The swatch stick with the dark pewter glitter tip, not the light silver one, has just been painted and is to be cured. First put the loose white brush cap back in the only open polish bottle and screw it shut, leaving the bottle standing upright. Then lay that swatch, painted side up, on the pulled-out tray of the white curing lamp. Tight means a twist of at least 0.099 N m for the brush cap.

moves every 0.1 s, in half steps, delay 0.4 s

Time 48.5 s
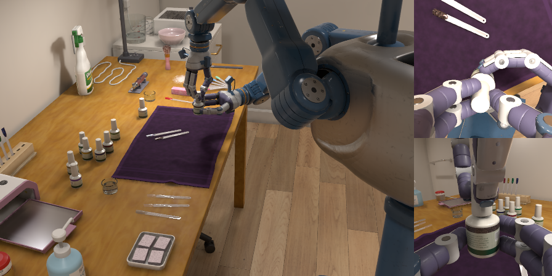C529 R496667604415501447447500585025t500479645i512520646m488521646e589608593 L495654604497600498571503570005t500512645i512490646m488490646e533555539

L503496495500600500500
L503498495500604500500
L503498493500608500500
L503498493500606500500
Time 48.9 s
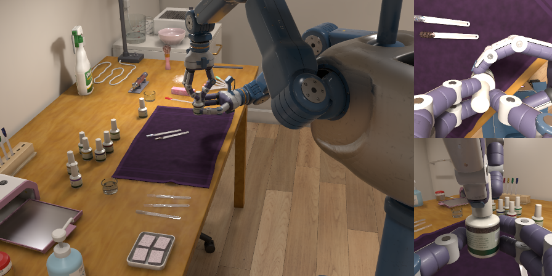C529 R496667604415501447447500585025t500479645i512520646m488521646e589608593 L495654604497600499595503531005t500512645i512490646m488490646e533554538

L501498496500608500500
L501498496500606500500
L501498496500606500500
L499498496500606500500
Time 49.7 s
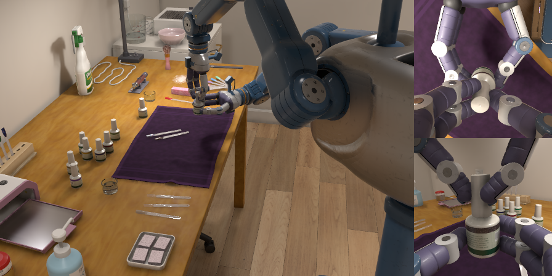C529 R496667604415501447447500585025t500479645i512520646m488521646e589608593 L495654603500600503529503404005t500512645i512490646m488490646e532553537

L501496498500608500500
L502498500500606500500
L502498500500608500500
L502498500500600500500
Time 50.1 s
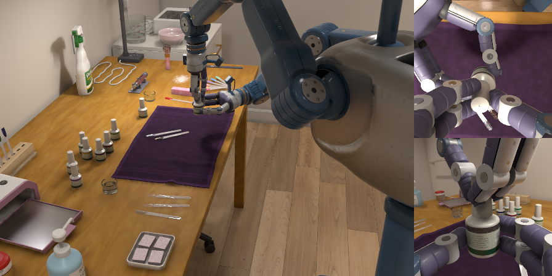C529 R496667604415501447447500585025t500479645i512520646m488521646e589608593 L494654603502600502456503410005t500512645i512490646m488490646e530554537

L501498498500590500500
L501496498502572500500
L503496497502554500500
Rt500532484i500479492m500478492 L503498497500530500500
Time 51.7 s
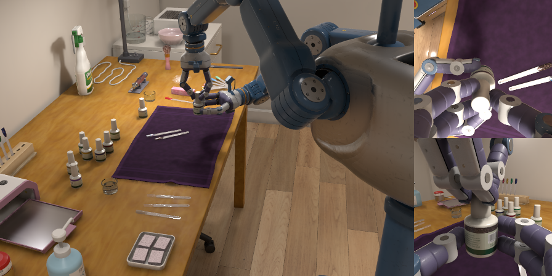C529 R496667605415500448448500585029t500475646i512521645m488521646e589608593 L494654604503600499400503500005t500513645i512489646m488492646e529556538

Rt500498500
hold
R507494494i500499500 L503496495500496500500
R524492505 L496496491500484500500
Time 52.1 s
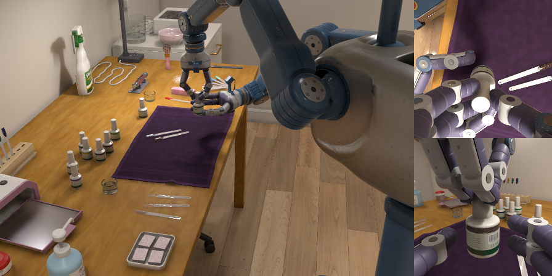C529 R496667604415500447447500585055t500463645i512536646m488535646e589608593 L494655604503600499400503500005t500513645i512489646m488492646e529556538

R543488517 L486498483500466500500
R562486529 L477498479502446500500
R576486538 L469498474500426502500
R582484545 L461500472500412502500
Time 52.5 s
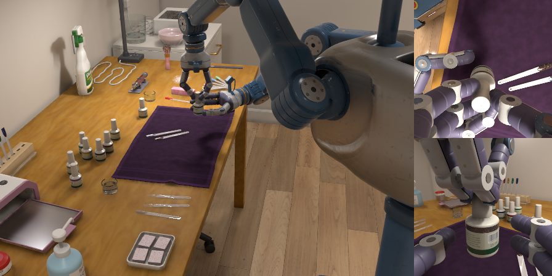C529 R497667605415500447447500585055t500463645i512536647m488535646e590607593 L493654603503600499400503496005t500513645i512489646m488492646e529556538

R585484546 L456504471500404500500t500473485m500521488
R587482548 L452506472500398500500
R586484546 L452508472500396500500
R580484543 L453508474500398502500
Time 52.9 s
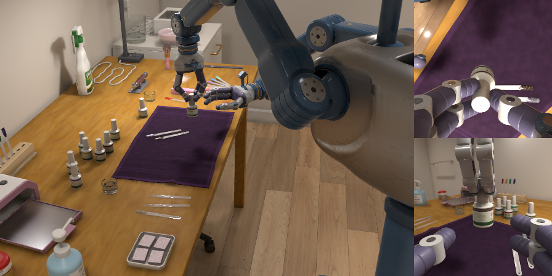C529 R509665612415500447447500585055t500463645i512536646m488535646e594603598 L488655600503600500410503457005t500513645i512489646m488492646e525555535

R570488537 L453508474500398502500
R556488528 L453508474500396502500
R539490520 L453510474500396502500
R523492509 L453514474500396502500
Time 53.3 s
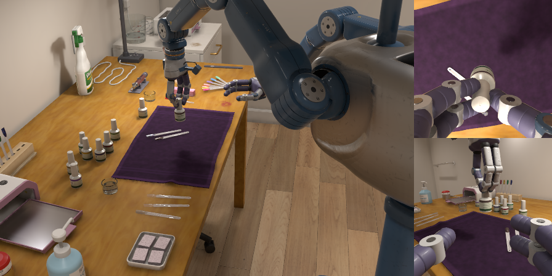C529 R526662623415500447447500585055t500463645i512536646m488535646e604599605 L478657595503600502460503408005t500513645i512489646m488492646e518555531

R508496500 L456518477500400500500
L463528480500398500500
L472540484500398502500
L485548489500404502500
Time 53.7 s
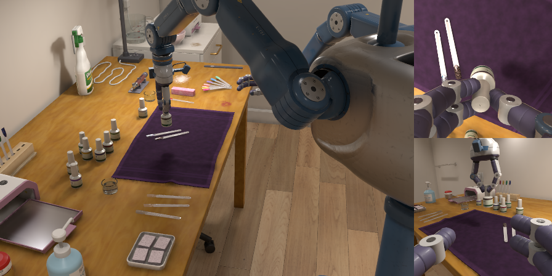C529 R536661629415500447447500585055t500463645i512536646m488535646e613598610 L466659590499600503539503408005t500513645i512489646m488492646e509558527

L496552493500414502500
L501548496500432502500
L503542497500450502500
L503528497500474500500
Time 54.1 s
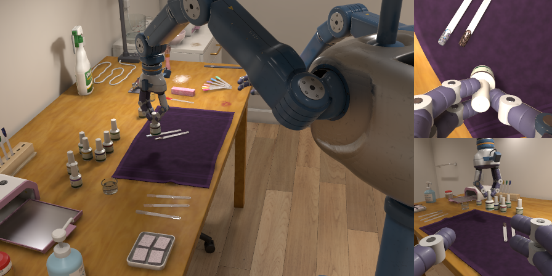C529 R536661629415500447447500585055t500463645i512536646m488535646e613598610 L460666588498600502586503448005t500513645i512489646m488492646e505562527

L503516495500490500500
L501508494
L501506494
hold
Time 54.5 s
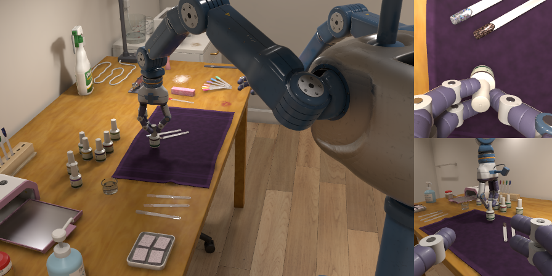C529 R536661629415500447447500585055t500463645i512536646m488535646e613598610 L460676588497600500599503489005t500513645i512489646m488492646e504568531

L503500495
hold
hold
Lt500477488i500521489m500516492
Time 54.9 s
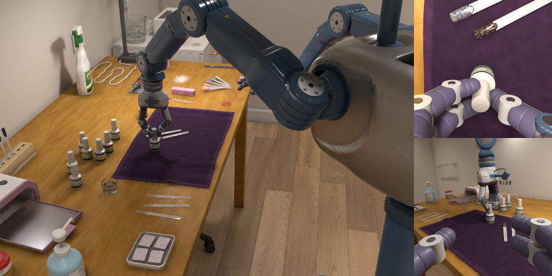C529 R536660629415500447447500585055t500463645i512536646m488535646e613598610 L460678588497600500600503491005t500513645i512489646m488492646e503570531

Lt500486494i500512495m500510496
Lt500510505i500490503m500486504
Lt500542506i500465506m500462506
Lt500557501i500447502m500438500
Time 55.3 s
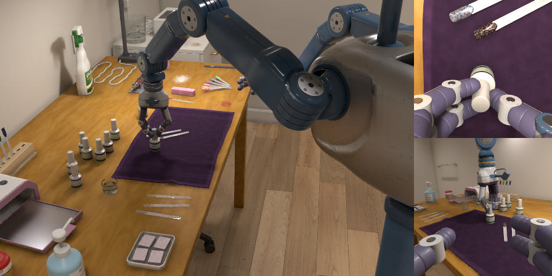C529 R536661629415500447447500585055t500463645i512536646m488535646e613598610 L460678588497600500600503491005t500513645i512489646m488491646e503570532

Lt500542498i500457500m500449497
Lt500525494i500474496m500471495
Lt500513496i500483496m500488497
Lm500495498
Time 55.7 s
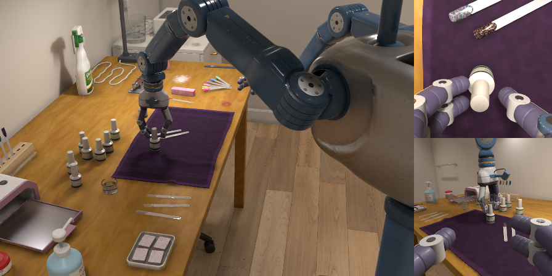C529 R536661629415500447447500585055t500463645i512536646m488535646e613598610 L460679588497600500600503491072t500548652i512459652m488457652e503570532

Lt500505498
L501496496t500496499i500504499m500505499
L501486496t500488500i500511500m500511500
L501474496500502500500t500488500m500511500
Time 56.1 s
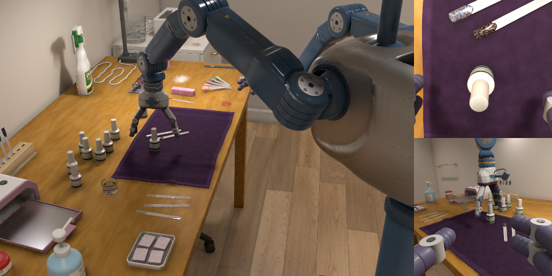C529 R536661629415500447447500585055t500463645i512536646m488535646e613598610 L460679588497600500600503491126t500573647i512431648m488428648e503570532

L506464501500508500500t500490499i500510499m500511499
L510462508500518500500t500493499i500510499m500511499
L522472524500530500500t500494500i500510500m500511500
L529484538500540500500t500494500i500511500m500513500
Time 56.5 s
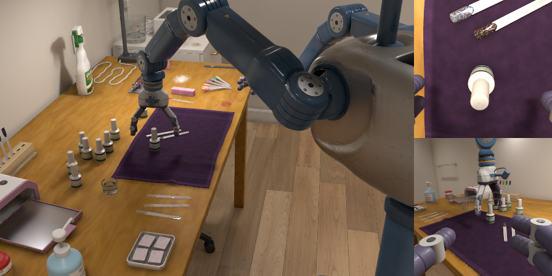C529 R536661629415500447447500585055t500463645i512536646m488535646e613598610 L460677588497600500600503491114t500566646i512436647m488435647e503570531

L535496545500548500500t500493500i500512497m500513495
L536504547500552498500t500492500i500511494m500512491
L536512547500556498500t500492500i500513487m500513485
L534520541500556498500t500492498i500512487m500511489
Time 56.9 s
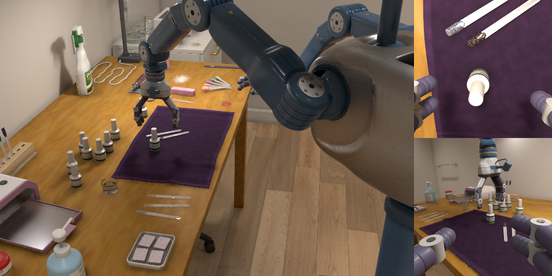C529 R536660629415500447447500585055t500463645i512536646m488535646e613598610 L463671593498600501596503472089t500556646i512449647m488450647e507567533

L528530531500554498500t500491493i500511490m500511493
L522534524500554498500t500491490i500510496m500510498
L516536515500552500500t500487486i500509498m500513499
L514530507500544500500t500489490i500512500m500511500
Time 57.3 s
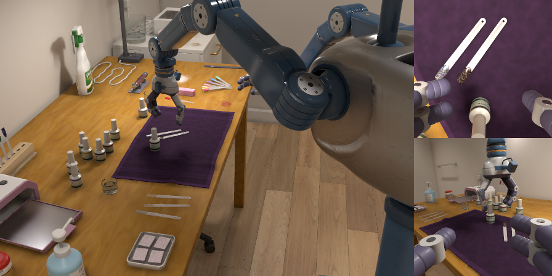C529 R536661629415500447447500585055t500463645i512536646m488535646e613598610 L469673602499600501581501441065t500548645i512465637m488467635e511571538

L513526501500536500500t500492494i500505500m500505500
L512518499500526498500t500494499i500505500m500504500
L509510496t500495500i500504500m500502500
L506502492500504500500t500493500
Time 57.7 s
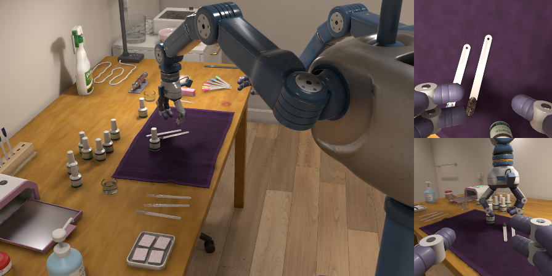C529 R536661629415500447447500585055t500463645i512536646m488535646e613598610 L473680608500600500554500416038t500533633i512477631m488480631e513580544

Lt500493500
Lt500494500
L506500490t500495500
Lt500499499i500501499m500501499
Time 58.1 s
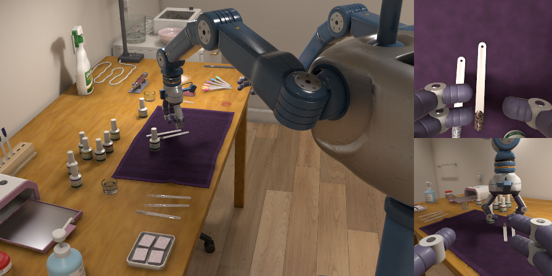C529 R536661629415500447447500585055t500463645i512536646m488535646e613598610 L474684609500600500540500408023t500524630i512484631m488485631e513584545

L508510490t500497500i500501500m500500499
L507524488t500498499i500503499m500502499
L509536488t500495497i500504498m500504498
L507540488498498500500t500499500i500499500m500499501
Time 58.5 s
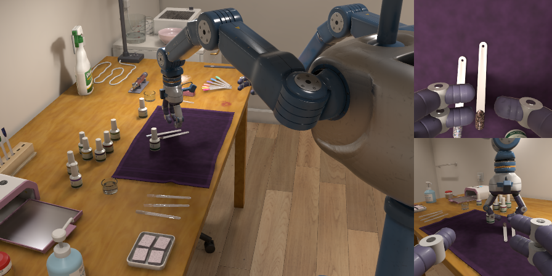C529 R536661629415500447447500585055t500463645i512536646m488535646e613598610 L474683609500600500540500408016t500518630i512485631m488485631e513584545

L510536490m500498501
L508526490
L509518488500500498500
L509516484
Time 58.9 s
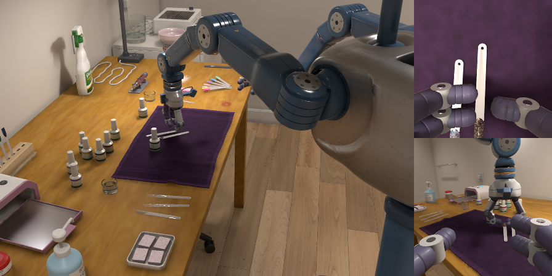C529 R536661629415500447447500585055t500463645i512536646m488535646e613598610 L474690609500600499541499409010t500515628i512488629m488487629e513588546

L510518483
L510520483
L510514483
L510512481
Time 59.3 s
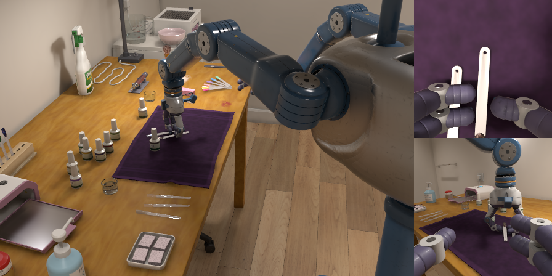C529 R536660629415500447447500585055t500463645i512536646m488535646e613598610 L474694610500600500541499409013t500516629i512485630m488485630e512592547

Li500499501
Lm500499501
Lt500501501
L513512478
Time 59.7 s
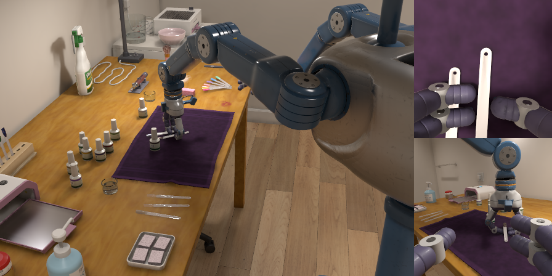C529 R536660629415500447447500585055t500463645i512536646m488535646e613598610 L474695610500600500541500409013t500516629i512486630m488486630e512593547

L513508478i500499502m500499502
L513504478
L513502478i500498501
Lm500499501
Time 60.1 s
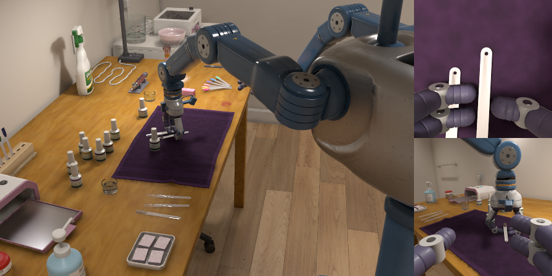C529 R536660629415500447447500585055t500463645i512536646m488535646e613598610 L474695610500600501541501409013t500516629i512486630m488486630e512593547

L512504481
Lm500499500
hold
Li500501500m500500499
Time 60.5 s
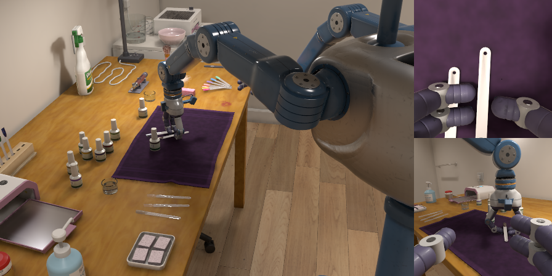C529 R536661629415500447447500585055t500463645i512536646m488535646e613598610 L474695610500600500541500409015t500516630i512484631m488485632e512592547

hold
hold
hold
Lt500495500i500506500m500505500
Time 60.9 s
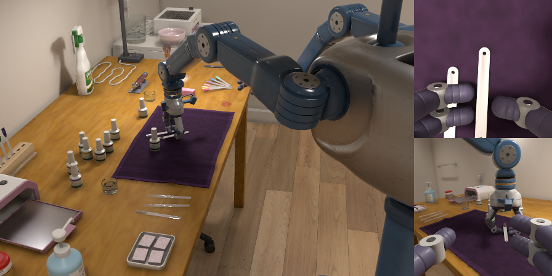C529 R536661629415500447447500585055t500463645i512536646m488535646e613598610 L474695610500600500541500409015t500517630i512484631m488485631e512593547

hold
Lt500495500i500506500m500505500
Lt500496500i500506500m500505500
Lt500496500i500506500m500505500
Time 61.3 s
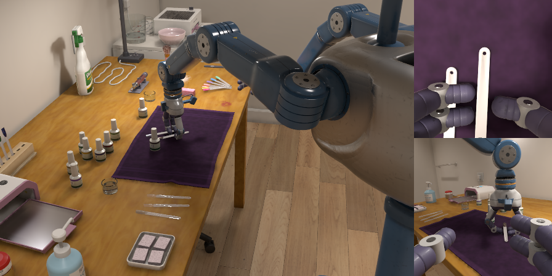C529 R536661629415500447447500585055t500463645i512536646m488535646e613598610 L474695610500600500541500409013t500516630i512486631m488486631e512593547

Lt500500499i500502499m500501499
Lt500496497i500504497m500504498
Lt500495497i500505497
Lt500495497m500504498
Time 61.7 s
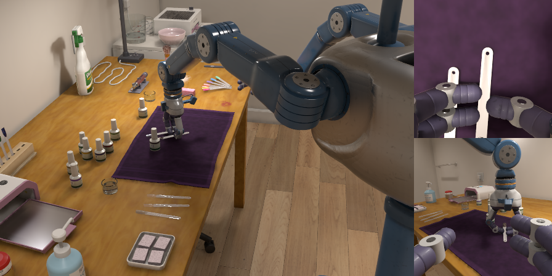C529 R536660629415500447447500585055t500463645i512536646m488535646e613598610 L474694610500600500541500409004t500512631i512491632m488490632e512592547

hold
hold
hold
hold
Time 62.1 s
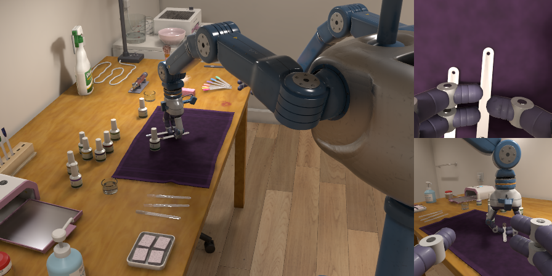C529 R536661629415500447447500585055t500463645i512536646m488535646e613598610 L474695610500600500541500409003t500512630i512492632m488491631e512593547

L510498483
L510490483
L510484483
L510482483
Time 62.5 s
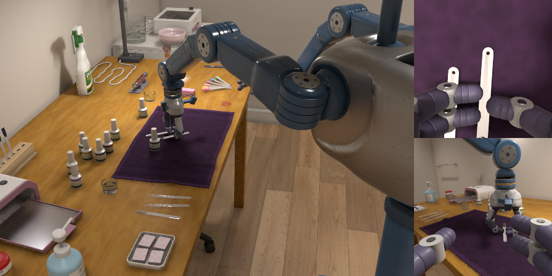C529 R536661629415500447447500585055t500463645i512536646m488535646e613598610 L474695610500600500541500409003t500512630i512492632m488491631e512593547

L509482484
L509482486
L510490483
hold
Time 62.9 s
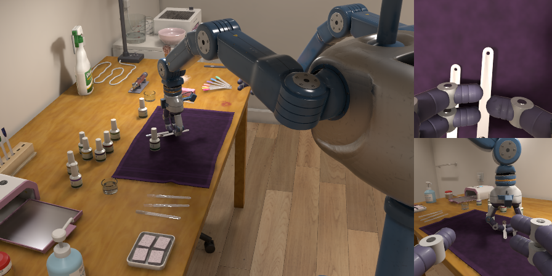C529 R536661629415500447447500585055t500463645i512536646m488535646e613598610 L474691610500600500541500409003t500512630i512492632m488491631e512590547

hold
hold
L505476485498502500500
L500446482500506500500
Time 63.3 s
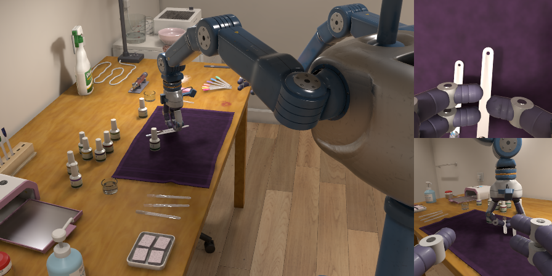C529 R536661629415500447447500585055t500463645i512536646m488535646e613598610 L474688610500600500541500409003t500512630i512492632m488491631e513588546

L491422471500510500500
L481418455500514500500
L466436434498516500500
L452460415498518500500
